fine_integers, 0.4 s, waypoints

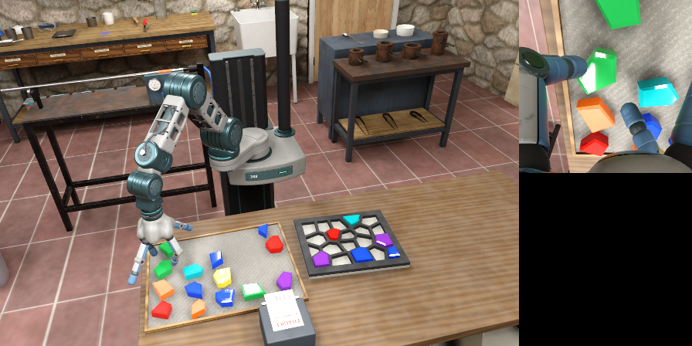R 490 -353 874, 0 1 -100, 68 74 0, 59, tips 0 -39 157, 124 0 138, 0 39 157, -124 0 138. Base. Camera 1409 -202 1729, -82 14 -55, 20 98 -5
49050,-35296,87358,-11399,-29240,-94,5850,0,-3865,15716,12401,0,13809,0,3885,15703,-12390,0,13826,0,0,0

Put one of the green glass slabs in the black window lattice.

49183,-36410,85742,-12080,-28979,-27,5837,0,-3820,15713,12362,0,13838,0,3846,15697,-12394,0,13847,15,-1,3
